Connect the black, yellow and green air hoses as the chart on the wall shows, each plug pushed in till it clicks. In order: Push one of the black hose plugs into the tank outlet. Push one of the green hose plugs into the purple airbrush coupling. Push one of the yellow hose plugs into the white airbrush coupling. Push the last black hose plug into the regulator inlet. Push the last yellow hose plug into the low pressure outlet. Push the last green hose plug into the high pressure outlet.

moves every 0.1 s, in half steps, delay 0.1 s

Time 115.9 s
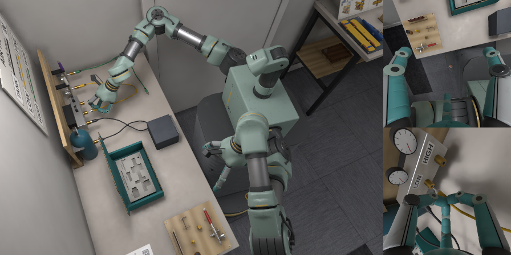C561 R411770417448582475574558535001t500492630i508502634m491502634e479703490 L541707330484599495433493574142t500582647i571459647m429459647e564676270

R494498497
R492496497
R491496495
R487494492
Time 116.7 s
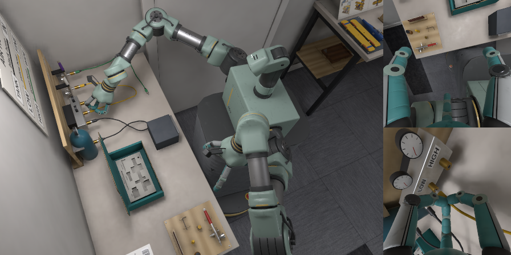C561 R409770416449582476574557535001t500493630i508503634m491503634e478703486 L541707330484598495434493574142t500582647i571459647m429459647e563676270

hold
Ri481491485
hold
R493496495m518491485
R489496492
R485496490
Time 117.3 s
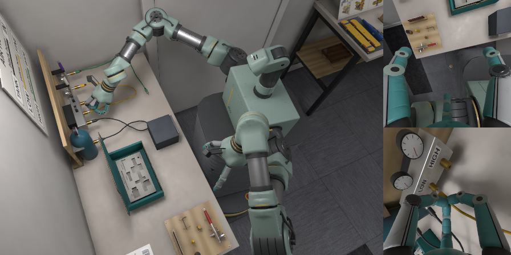C561 R409770416449582476574557535001t500494630i508504634m491504634e478703486 L541707330484599495434493574142t500582647i571459647m429459647e563676270

R480494487
R478494487
R476494487
R480494487
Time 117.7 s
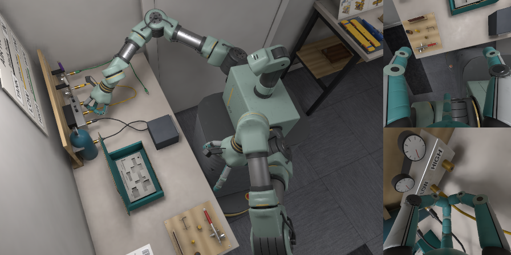C561 R407770415449583476575556535001t500495630i508505634m491505634e477703484 L541707330484598495434493574142t500582647i571459647m429459647e563676270

hold
R485496490m519489485
R493496495
R498498500
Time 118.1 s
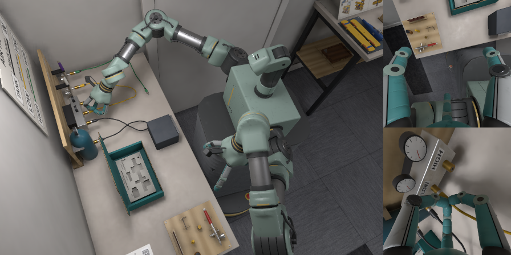C561 R407770415449583476575556535001t500495630i508506634m491506634e477703484 L541707330484598495434493574142t500582647i571459647m429459647e563676270

R506500503
R509500505
R510498503
R508498503
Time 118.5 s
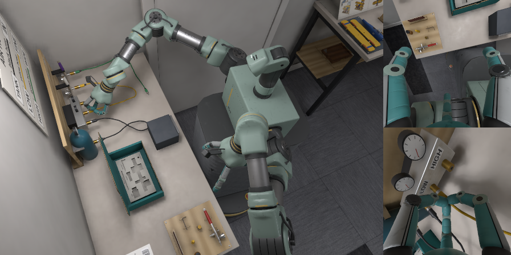C561 R408770415448582475574557535001t500494630i508503635m491503635e477703485 L541707330484599495433493574142t500582647i571459647m429459647e563676270

Rt500507495i481491484
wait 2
Rt500506496i483493486m516493486
Rt500499499i493498492m507499492
Rt500491502i504505497m496505497
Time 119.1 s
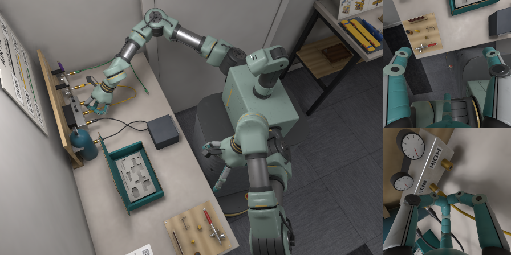C561 R408770416448582475574557535001t500493631i508502635m491502635e478703486 L541707330484599495433493574142t500582647i571459647m429459647e564676270

Rt500488503i508508498m492508498
Ri509509500m491508500
Rt500493502i507505501m494505501
Rt500498500m498502501
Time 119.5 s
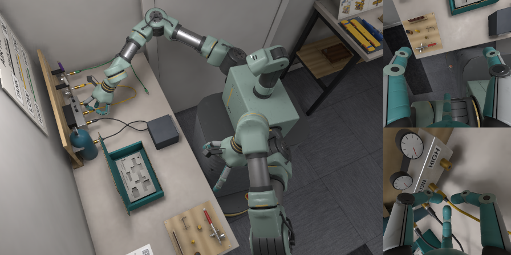C561 R408770416448582475574557535021t500481633i515510632m484509632e478703487 L541707330484599495434493574142t500582647i571459647m429459647e564676270

Ri501500500
R504492501i500499500m500499500
R510482503
R519464509
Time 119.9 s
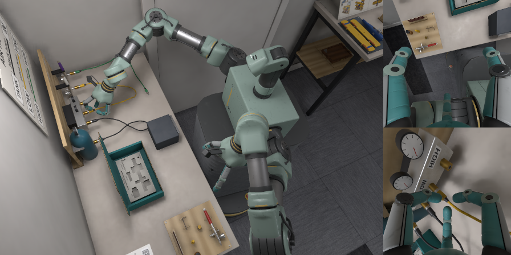C561 R408770416448582475574557535024t500480633i517510633m483510633e478703486 L541707330484599495434493574142t500582647i571459647m429459647e564676270

R530444516
R541438526500494500500
R553444542500484500500
R557462552500470498500e545488571
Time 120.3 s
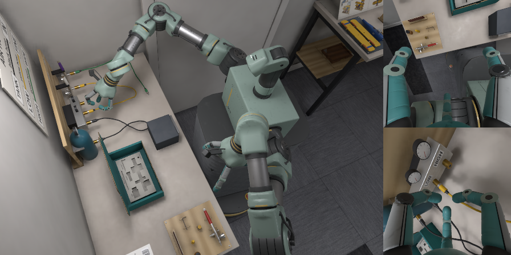C561 R413761419448582475573558537024t500480633i517510633m483509633e481699491 L541707330484599495434493574142t500582647i571459647m429459647e564676270

R555480558500460498500e548502575
R549494555500456498500
R545500551500454500500
R542500546500452500500
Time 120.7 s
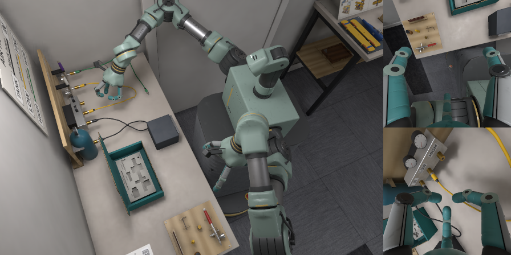C561 R422758428456582464564557552024t500480633i517510633m483509633e489698504 L541707330484599495434493574142t500582647i571459647m429459647e564676270

R541498542500452500500
R539498542502452500500
R537498539502452500500
R537498539502452500500
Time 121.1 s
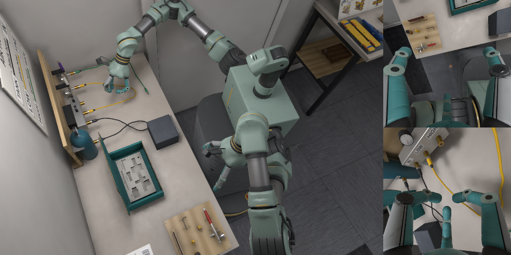C561 R429759435468583454547557568024t500480633i517510633m483509633e496702513 L541707330484599495434493574142t500582647i571459647m429459647e564676270

R537498537500452498500
R537500537500452498500
R535500537502452500500
R535500537502452500500
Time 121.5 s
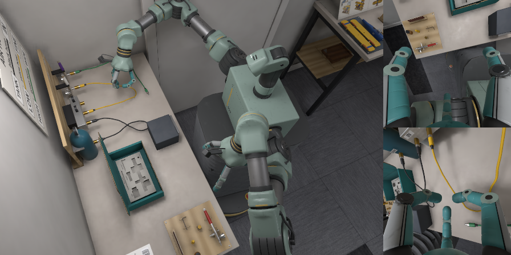C561 R436759442482583447527556578024t500480633i517510633m483509633e500705518 L541707330484599495434493574142t500582647i571459647m429459647e564676270

R535500539502452500500
R537500539500452500500
R537502539500452500500
R539504540502450500500e500498500
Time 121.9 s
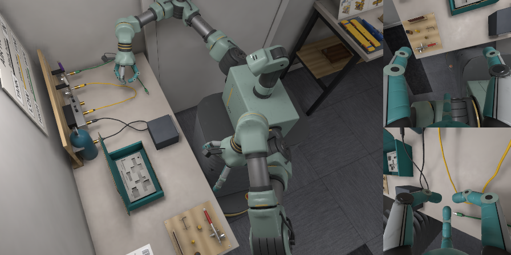C561 R442759449498583444503556583024t500480633i517510633m483509633e502707520 L541707330484599495434493574142t500582647i571459647m429459647e564676270

R539506542502452500500e498492498
R540508544502452500500e498492498
R542512546502452500500
R544522548502452500500
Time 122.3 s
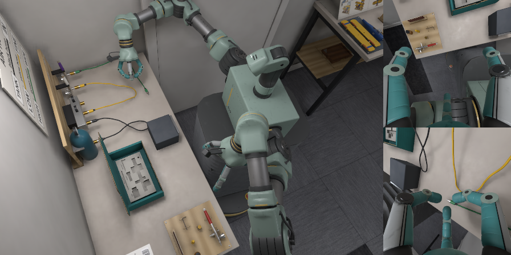C561 R448761456513584447480555581024t500480633i517510633m483509633e503706521 L541707330484599495434493574142t500582647i571459647m429459647e563676270

R548534549502454500500
R543550538502462500500
R538566519500476500500
R528568502500488500500
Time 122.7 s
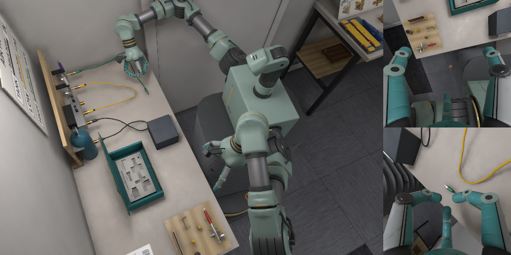C561 R456768464526584452460554574024t500480633i517510633m483509633e504708522 L541707330484599495434493574142t500582647i571459647m429459647e563676270

R517556494
R509534493
hold
hold
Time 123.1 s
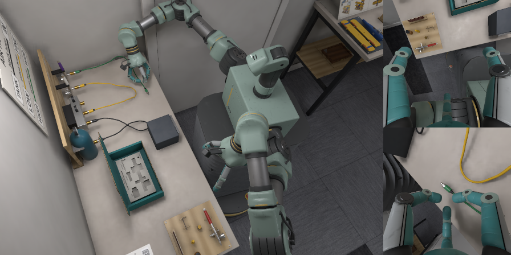C561 R459777464527584453458555572024t500480633i517510633m483509633e504712522 L541707330484599495434493574142t500582647i571459647m429459647e564676270

R502498498
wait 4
R502496498
hold
hold
R507504493
R510514485
R515530480
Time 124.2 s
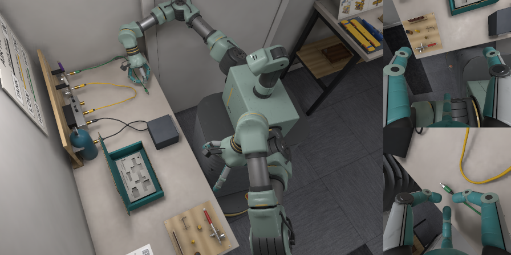C561 R459778463527584453458555572024t500480633i517510633m483509633e504712522 L541707330484599495434493574142t500582647i571459647m429459647e563676270

R515542478
R515546482
R510542489
R505530495
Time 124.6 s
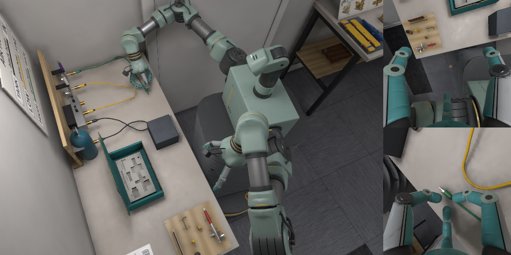C561 R461784460527584453458555572024t500480633i517510633m483509633e503714522 L541707330484599495434493574142t500582647i571459647m429459647e563676270

R502518498
hold
Rm500501500
Ri500501500
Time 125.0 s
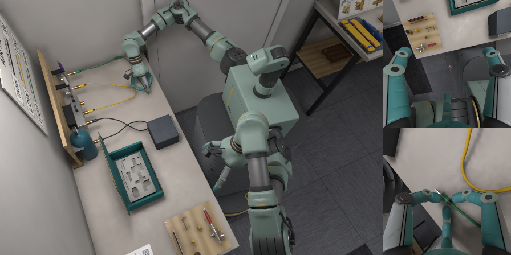C561 R461788459527584453458554572023t500480633i517509632m483509632e503716521 L541707330484599495434493574142t500582647i571459647m429459647e563676270

hold
Rm501502501
R504502501
Rt500505500i496499501m504499501
hold
Rt500505500i496498500m505499500
Rt500499500i495498500m505498500
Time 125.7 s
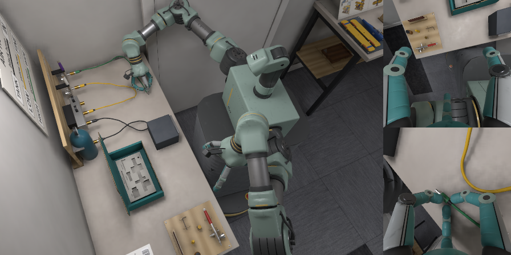C561 R461788459527584453458554572016t500484633i514508633m485507633e503716521 L541707330484599495434493574142t500582647i571459647m429459647e563676270

Rt500499500i495498500m505498500
Ri496498500m505498500
Ri499500500m505498500
Rt500502499i497499498m503499498
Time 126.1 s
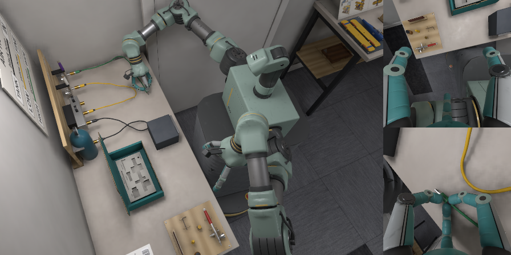C561 R461788459527584453458554572011t500483633i511506633m490505633e503716521 L541707330484599495434493574142t500582647i571459647m429459647e563676270

Rt500504498i494498496m505498496
hold
R502496498
R502492500
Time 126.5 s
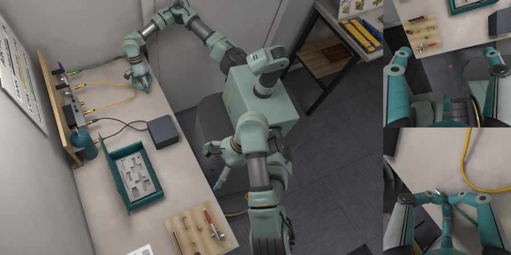C561 R461789459527584453458554572009t500485631i511505633m490505633e503716522 L541707330484599495434493574142t500582647i571459647m429459647e563676270

R502478500t500501500
R498462502t500502500i495498497m505498497
R494444497t500502499i494497496m506498496
R489432492t500503499i493497496m507497496
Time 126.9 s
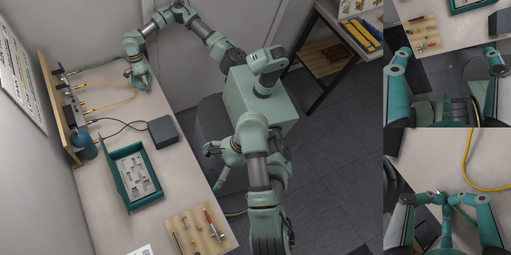C561 R461786460527584453458555572007t500486631i509505632m490504632e503715522 L541707330484599495433493574142t500582647i571459647m429459647e563676270

R488432486t500503499i492496495m508497495e489470488
R488444486t500503498i491496494m509497494
R491462489t500504498i490496493m510496493
Ri490495493m511496493
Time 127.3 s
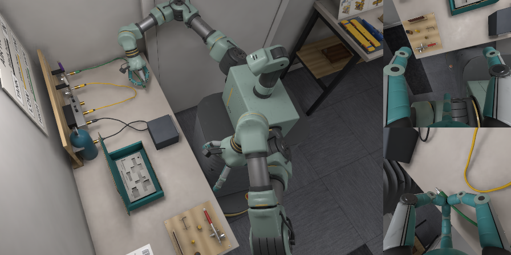C561 R459775458527584453458554572005t500489630i509504633m490503633e502711521 L541707330484599495434493574142t500582647i571459647m429459647e563676270

R500490498t500504499i489495492m512496492
Ri488496492m512496492
Rt500503499i487495491m513496491
Rt500504499m514495490
